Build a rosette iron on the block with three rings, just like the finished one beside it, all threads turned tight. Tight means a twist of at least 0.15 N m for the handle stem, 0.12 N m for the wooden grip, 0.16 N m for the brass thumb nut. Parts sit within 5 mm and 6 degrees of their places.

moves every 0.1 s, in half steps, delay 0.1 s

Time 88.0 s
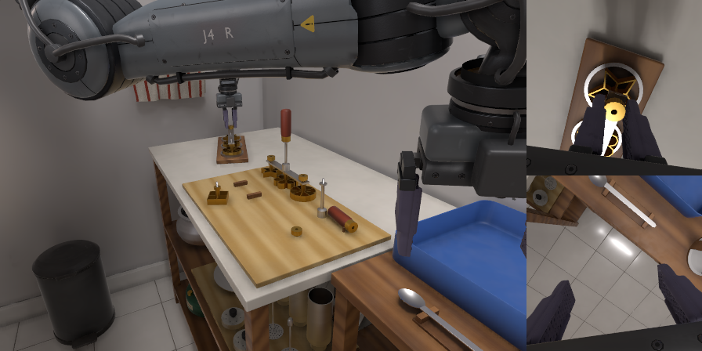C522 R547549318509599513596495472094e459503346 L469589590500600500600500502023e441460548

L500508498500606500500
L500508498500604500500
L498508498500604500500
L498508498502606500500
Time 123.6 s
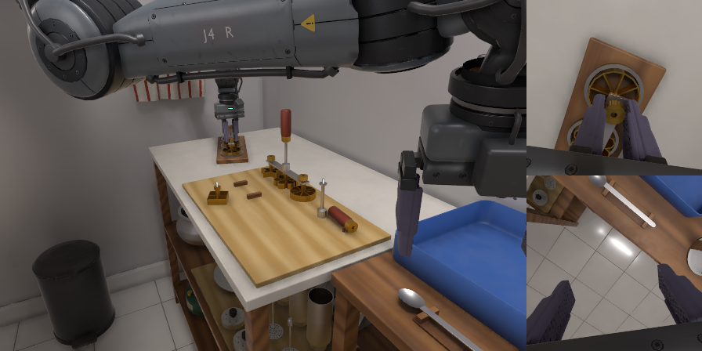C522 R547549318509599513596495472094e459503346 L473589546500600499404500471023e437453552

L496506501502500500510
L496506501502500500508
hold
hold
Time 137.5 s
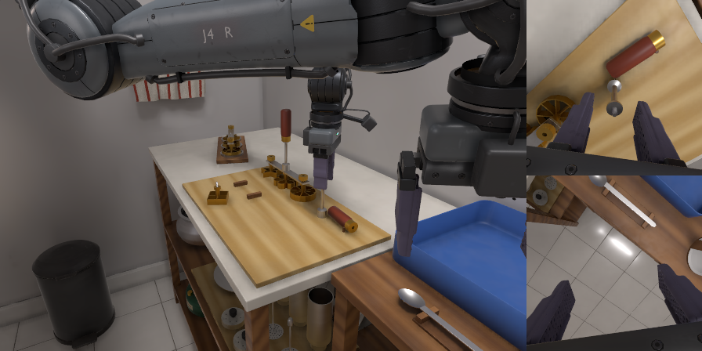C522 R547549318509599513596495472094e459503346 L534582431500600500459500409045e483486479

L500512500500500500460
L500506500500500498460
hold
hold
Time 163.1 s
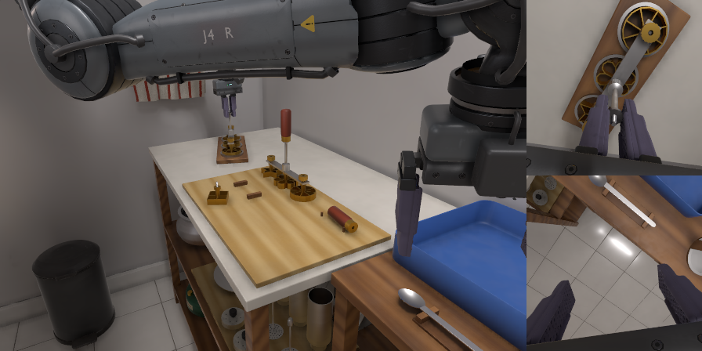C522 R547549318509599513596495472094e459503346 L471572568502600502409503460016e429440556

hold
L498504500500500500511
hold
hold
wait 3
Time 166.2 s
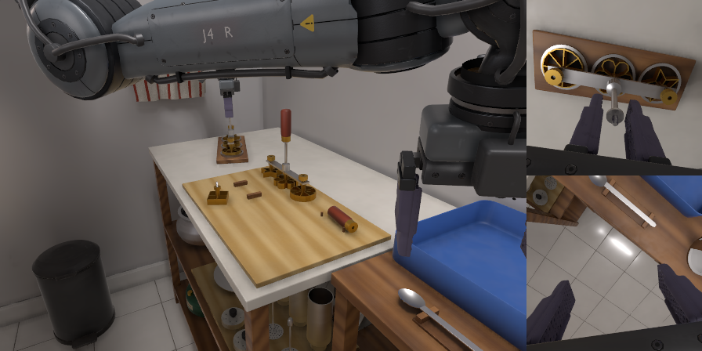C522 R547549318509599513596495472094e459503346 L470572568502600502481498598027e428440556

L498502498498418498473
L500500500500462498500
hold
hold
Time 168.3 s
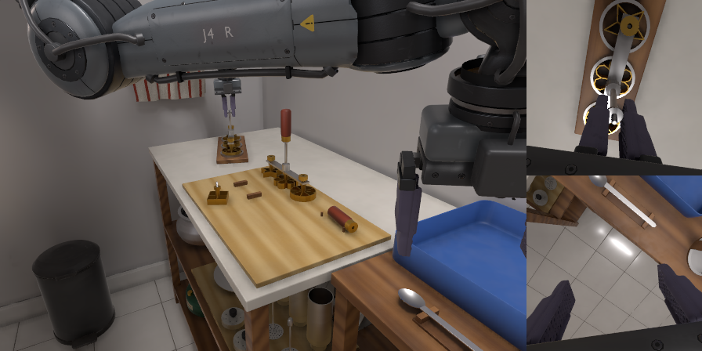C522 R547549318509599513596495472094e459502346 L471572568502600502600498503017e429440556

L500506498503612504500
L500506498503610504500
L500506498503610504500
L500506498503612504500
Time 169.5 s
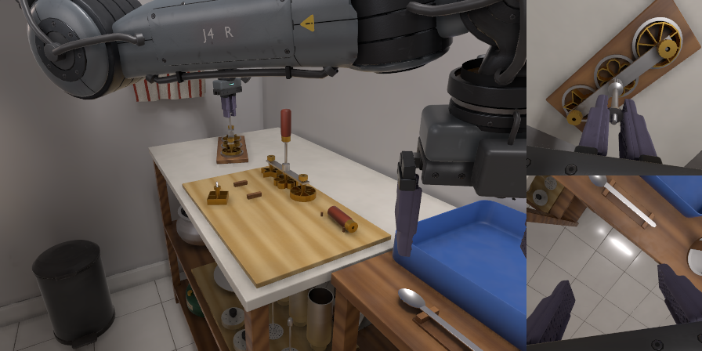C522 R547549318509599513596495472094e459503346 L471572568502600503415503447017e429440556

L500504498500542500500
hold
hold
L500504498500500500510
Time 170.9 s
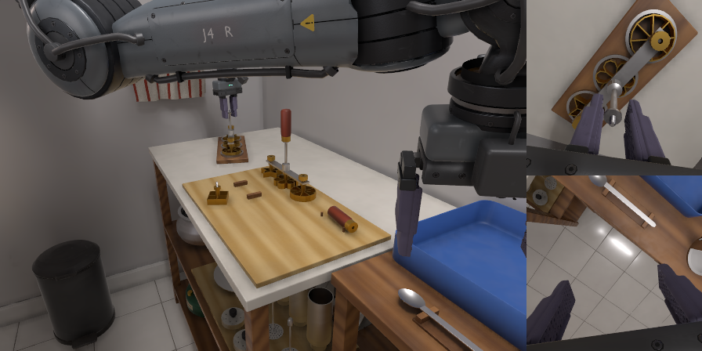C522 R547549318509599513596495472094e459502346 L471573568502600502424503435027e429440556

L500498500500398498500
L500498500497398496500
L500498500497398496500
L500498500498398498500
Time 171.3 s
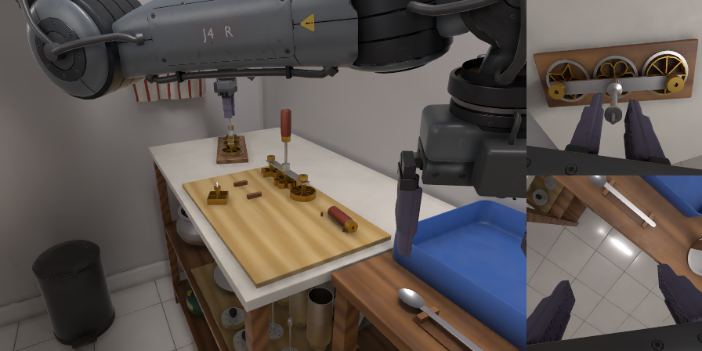C522 R547549318509599513596495472094e459502346 L470572568502600502492502400027e429440556

L500498498498398498500
L500500500500398498500
L500500500500398498500
L500500500498398498500
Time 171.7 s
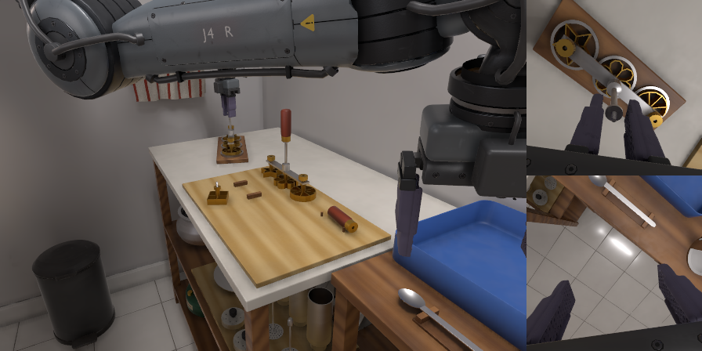C522 R547549318509599513596495472094e459502346 L470572568502600502564501424027e429440556

L500500500498398498500
L500500500500398498500
L500500500499398496500
L500500500497398496500
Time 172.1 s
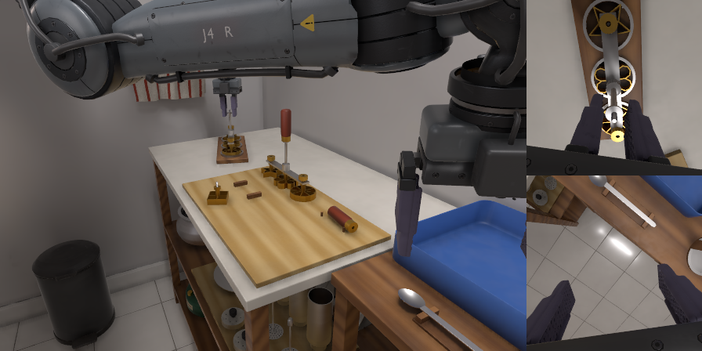C522 R547549318509599513596495472094e459502346 L470572568502600503600498501027e428440556

L500500500498398498500e508496501
L500500500498398498500
L502498500499398496500
L496500501498398498500
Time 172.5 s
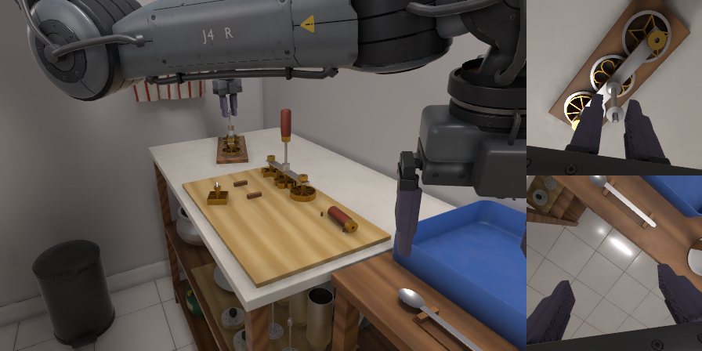C522 R547549318509599513596495472094e459503346 L471572568502600502570497571027e429439556

L500502500498398498500
L502500500498398498500
L500500500498398498500
L500500500500404498473
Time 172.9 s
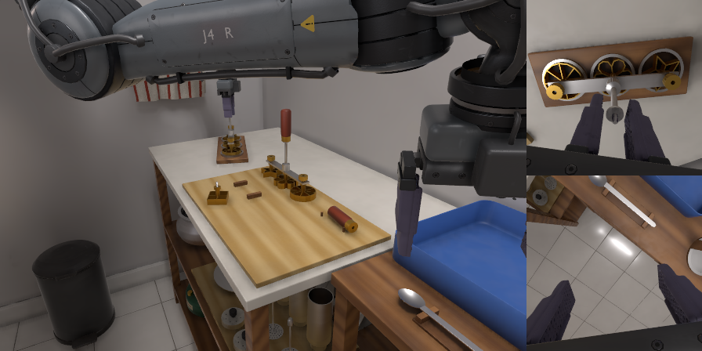C522 R547549318509599513596495472094e459503346 L471572568502600502509498600027e429440556

L500500500500442498500
L500500498500480498500
hold
hold
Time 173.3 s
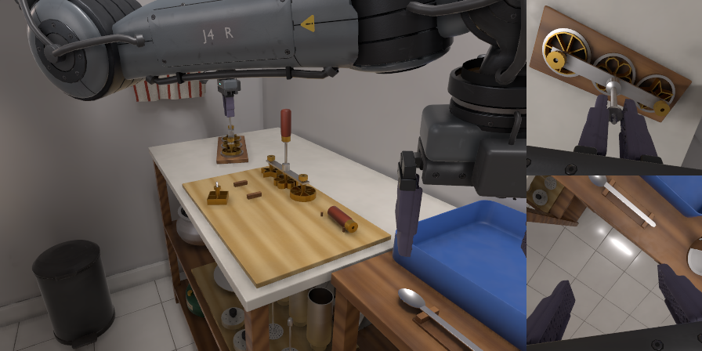C522 R547549318509599513596495472094e459503346 L470572568502600503464498593017e429440556

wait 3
L500504500
L500508500500508500500
L500508500500544502500
L500508498500582502500
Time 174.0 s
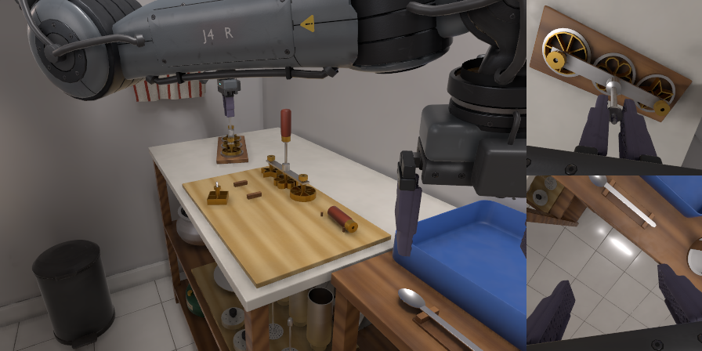C522 R547549318509599513596495472094e459503346 L470572568502600502466498594017e429440556

L500508498502600502500
L500508498503604504500
L500508498503604504500
L500508498502602502500
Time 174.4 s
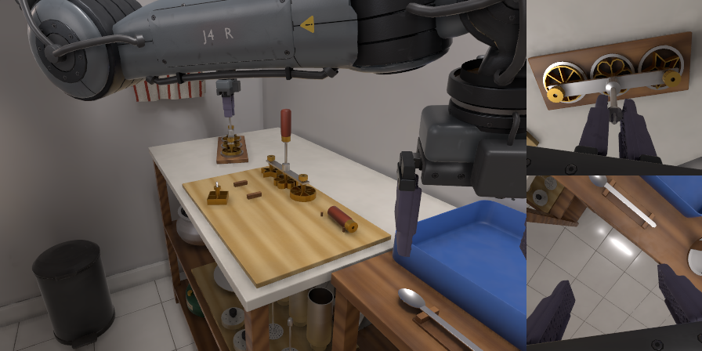C522 R547549318509599513596495472094e459503346 L470572568502600502534498594017e429440556

L500508498502602502500
L500508498502604502500
L500508498502604502500
L500508498502604502500
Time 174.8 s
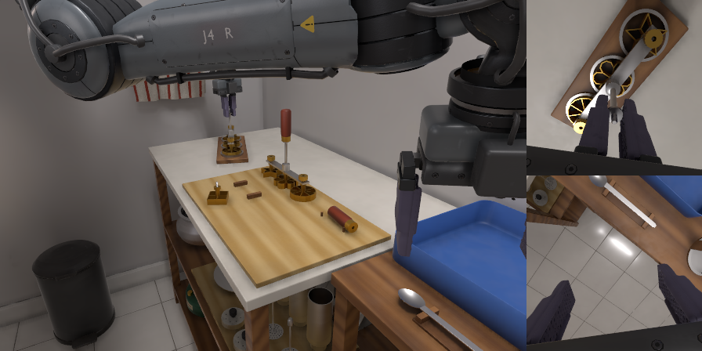C522 R547549318509599513596495472094e459503346 L470572568502600502590498543017e429440556

L500508498503604504500
L500508498503604504500
L500506498502604502500
L498506498502604502500
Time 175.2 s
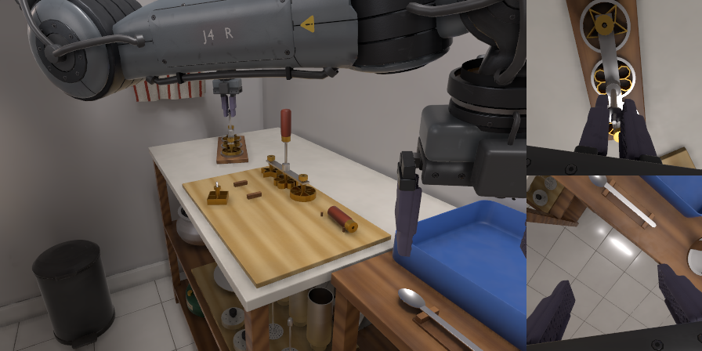C522 R547549318509599513596495472094e459503346 L471572568502600502594499467017e429440556

L498506498503604504500
L498506498503604504500
L498506498503604504500
L498506498503604504500
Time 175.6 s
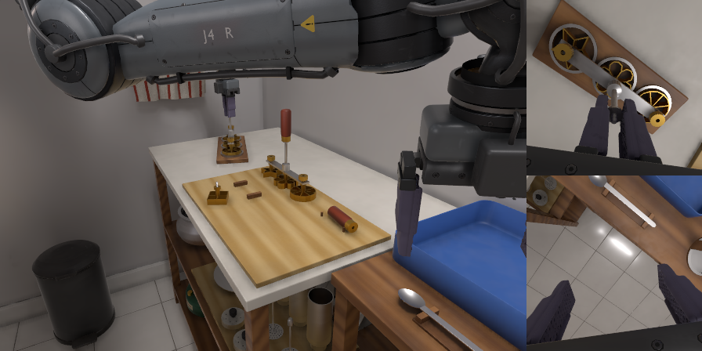C522 R547549318509599513596495472094e459503346 L471572568502600502543501410017e429440556

L498506498503604504500
L498506498503604504500
L498506498502602502500
L498506498502604502500
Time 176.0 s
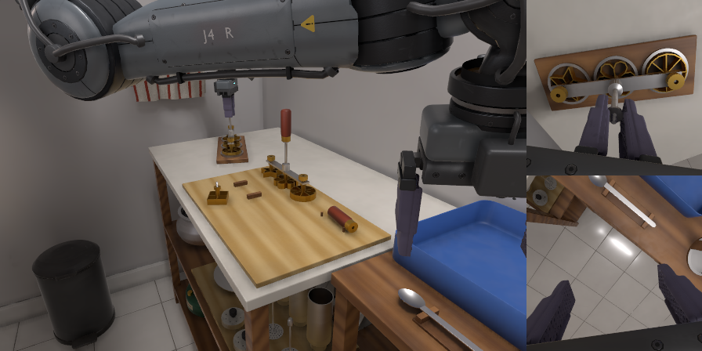C522 R547549318509599513596495472094e459503346 L471572568502600502467503406017e430440556

L498506498503604504500
L498506498501598504500
L498504500500562502500
L498504500500524502500
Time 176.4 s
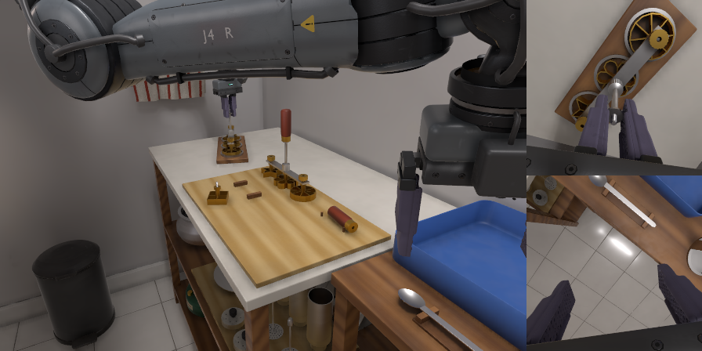C522 R547549318509599513596495472094e459503346 L471573568502600502411503454017e430440556

hold
hold
L500504500500522500500
L500504500502542500500
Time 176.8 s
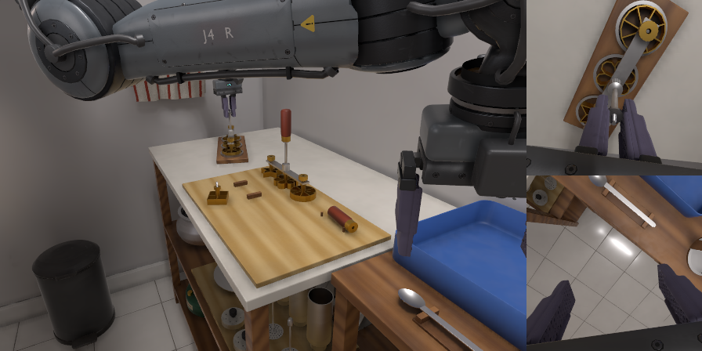C522 R547549318509599513596495472094e459503346 L471573568502600502406502465017e430440556

L500504500502532500500
hold
hold
L500502498500502500518
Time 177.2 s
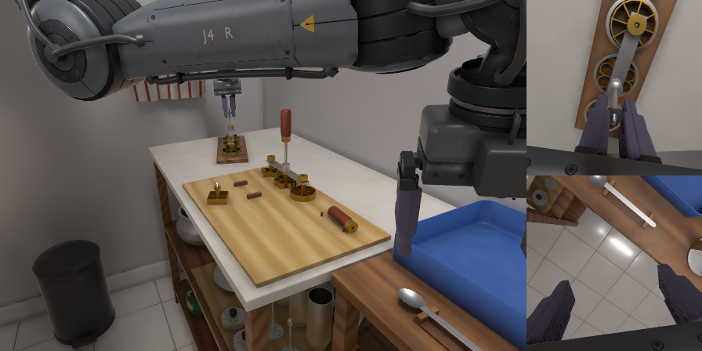C522 R547549318509599513596495472094e459503346 L471573568502600503402503481017e430440556

hold
hold
hold
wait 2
L498500502
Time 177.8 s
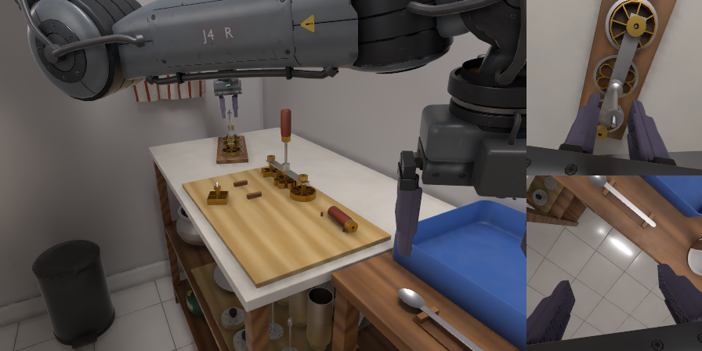C522 R547549318509599513596495472094e459503346 L471573567502600502402503482035e430440556

hold
hold
hold
L502460498500490500500
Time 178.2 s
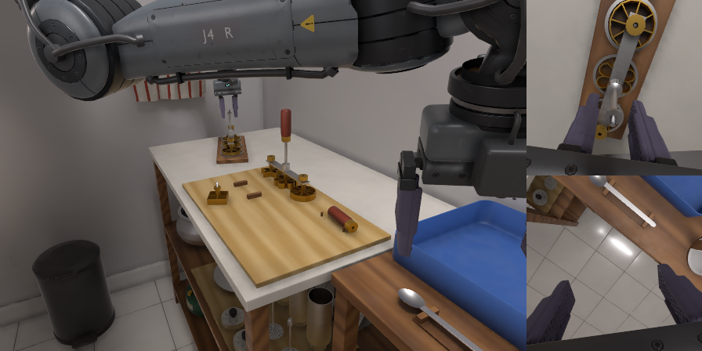C522 R547549318509599513596495472094e459503346 L470573568502600502402503482035e430440556

L502424490500478498500
L508422460497476494500
L514446421494482489503
L520478394496490484500
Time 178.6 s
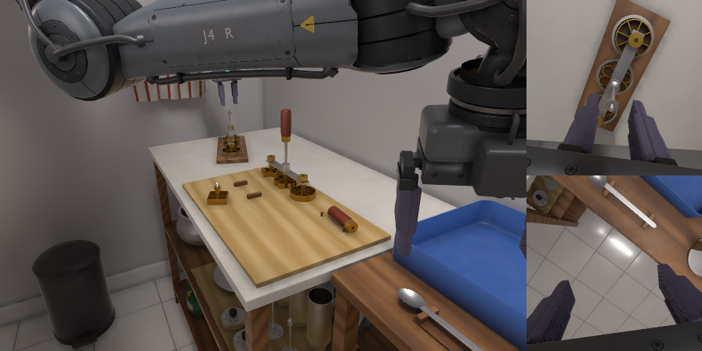C522 R547549318509599513596495472094e459503346 L472558558507600501406507467035e426426558

L521504386496496484504
L523514381496500484500
L523516381495500482506
L523516383495500482500
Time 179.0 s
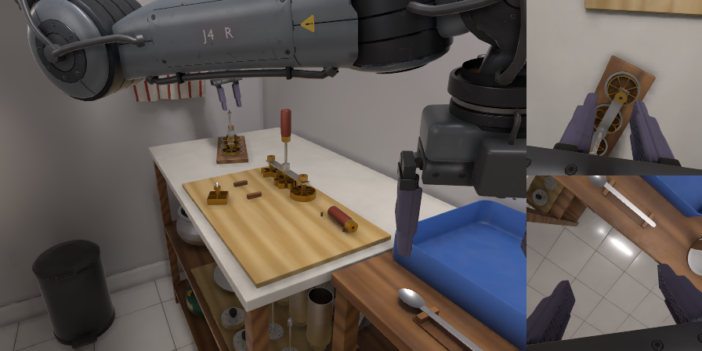C522 R547549318509599513596495472094e459503346 L477559536517598499407516466041e426428558

L523514383495500482500
L523514383495500482500
L521516384495500482500
L523516383496502484500e524568484
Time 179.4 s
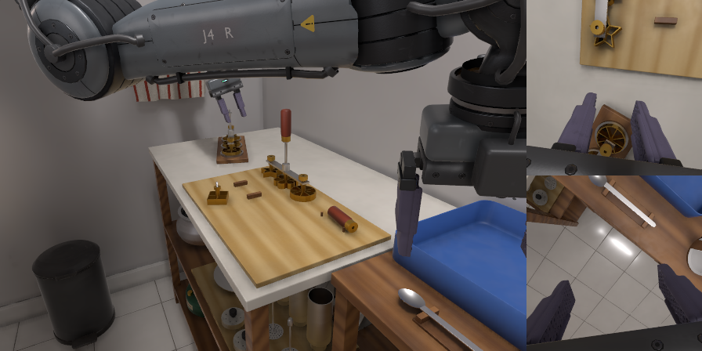C522 R547549318509599513596495472094e459503346 L481563510530595496410527464041e428439557

L527514383496502484503e529574477
L537514385494500487500e526582470
L538520387492500489504
L546522392489502492500
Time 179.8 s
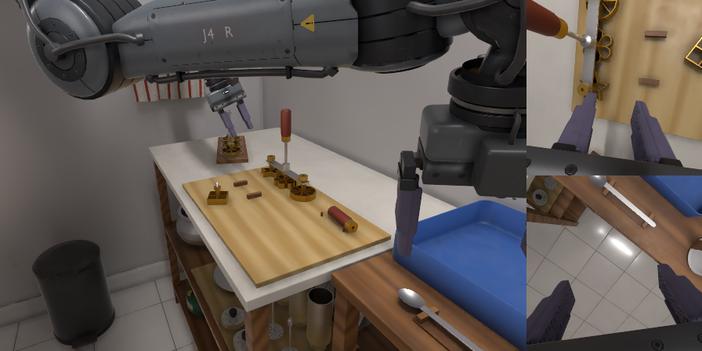C522 R547549318509599513596495472094e459503346 L488566484540591492413534464045e434456552

L555522395487504496500
L564522401486504498500
L569526405484504500500
L576526412482504505500
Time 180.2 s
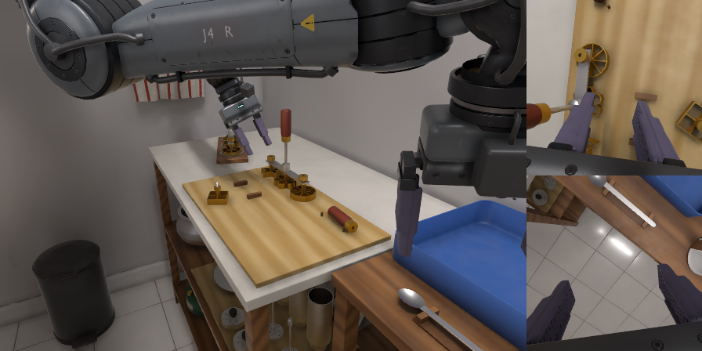C522 R547549318509599513596495472094e459503346 L500572461542589481414533462045e442473541

L581528417481504509500
L586528424479506511500
L588528428478508513500
L591528434476506514500
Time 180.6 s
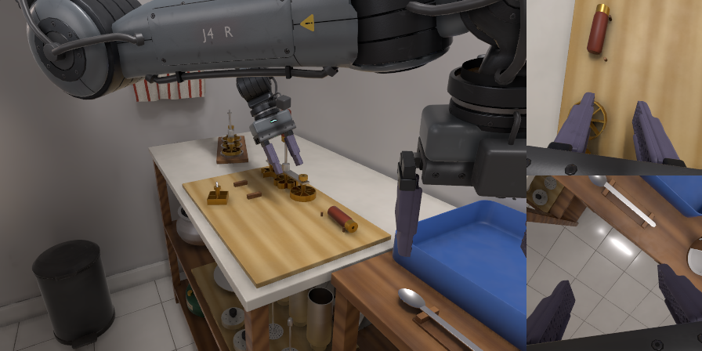C522 R547549318509599513596495472094e459503346 L521579440534587465409519462045e458485522

L592528440476506516500
L581526447480506515500
L570520457483506511500
L550516470489504508500
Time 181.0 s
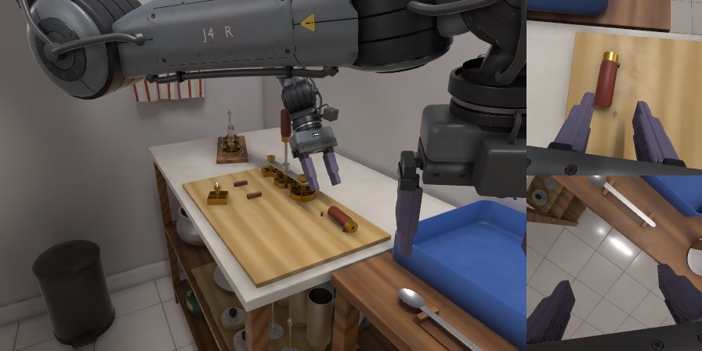C522 R547549318509599513596495472094e459503346 L540585428522583449407503465045e473488502

L534510481493502505500
L517506491
hold
hold
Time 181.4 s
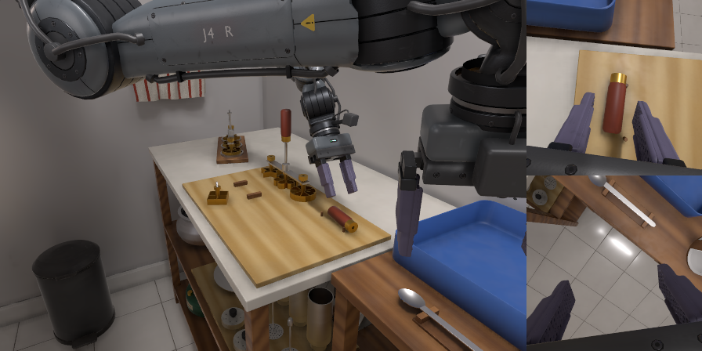C522 R547549318509599513596495472094e459503346 L544586425520582446406500466045e477487495

L500500502500500500500
hold
hold
L497524494500498500500
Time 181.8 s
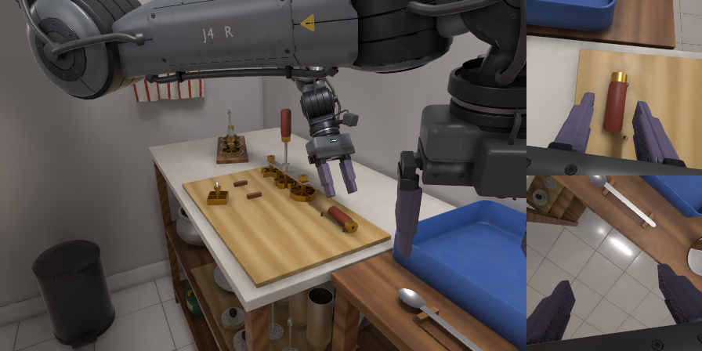C522 R547549318509599513596495472094e459502346 L544586425520582446406500466045e477487495

L494548487500496500500
L495554482500496500500
L500546486
L503534491e513500454
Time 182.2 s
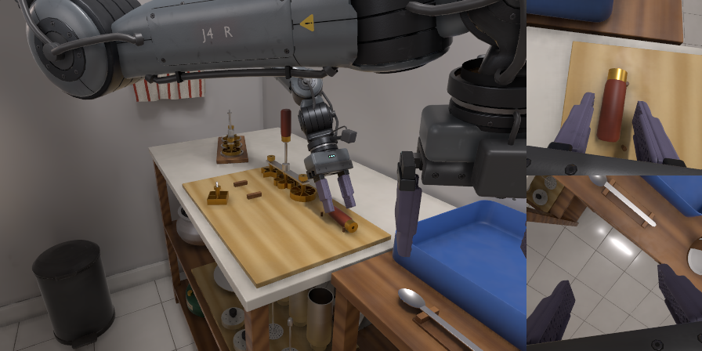C522 R547549318509599513596495472094e459503346 L543596422521582446407500463045e478490484

L503522493502500500460e511496466
L504512497502500500460e507498479
L500506500500500500460e502500488
Le499500496
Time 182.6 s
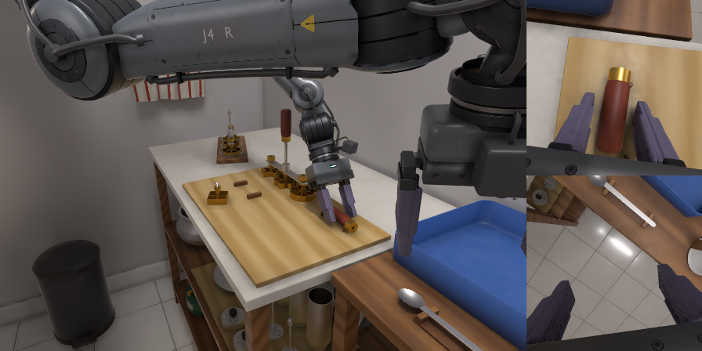C522 R547549318509599513596495472094e459503346 L544600421521582447407500463045e479489479

hold
L500500498500500500466
hold
hold
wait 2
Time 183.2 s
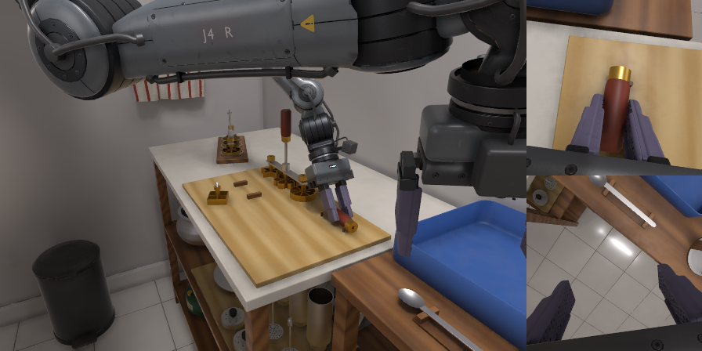C522 R547549318509599513596495472094e459503346 L544600422521582447407500463026e479489478

L498476498500498500500
L492450501500496502500
L472442514499484508500
L451446524496468513500
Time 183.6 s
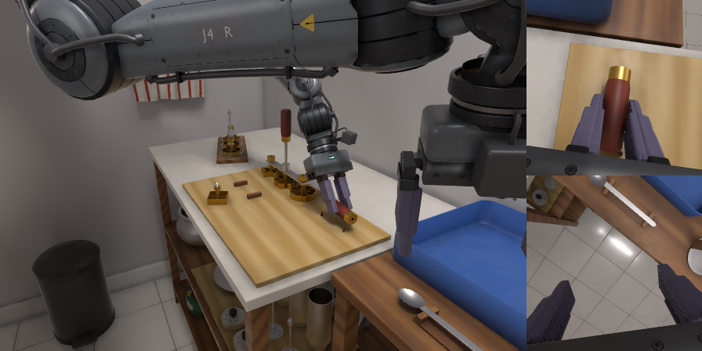C522 R547549318509599513596495472094e459503346 L541591422522583448409498458026e476489493

L424458532494454517500
L403470539493442521500
L395474542491436524500
L395476542489434522500
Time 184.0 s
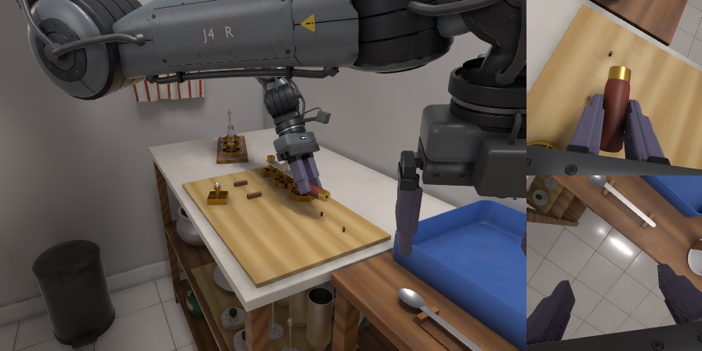C522 R547549318509599513596495472094e459503346 L521584431529585456436483425026e456492514

L395476544487434520500
L396476546487432518500
L403474553485428518500
L410474560482426517500
